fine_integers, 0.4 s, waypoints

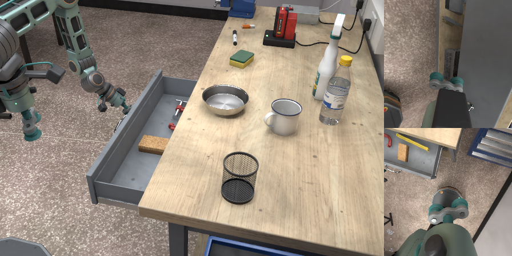R 453 2 386, 4 15 -99, 52 -85 -11, 40. L 387 612 7, 65 22 -73, 76 -19 63, 40. Camera 895 -489 826, -19 78 -60, 97 24 1
45313,188,38557,-28928,-8123,-1167,4000,38716,61171,661,19922,17810,9782,4000

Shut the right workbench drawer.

45329,225,38545,-28925,-8122,-1165,4000,45214,61260,694,19840,17642,10018,4000
